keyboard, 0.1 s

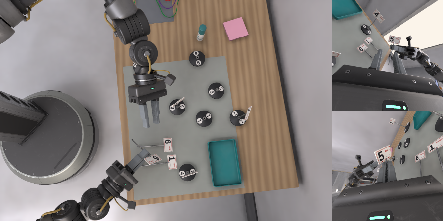R -66 903 3, 71 9 70, 28 88 -39, 3. L -46 867 101, 10 43 -90, -72 -59 -36, 30. Camera 1037, 0 99 15, 100 0 0

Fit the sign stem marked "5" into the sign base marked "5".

R> a2 r1 s1 k2 l3 x3 L> d21 r1 w13 i2 q1 l2 z40
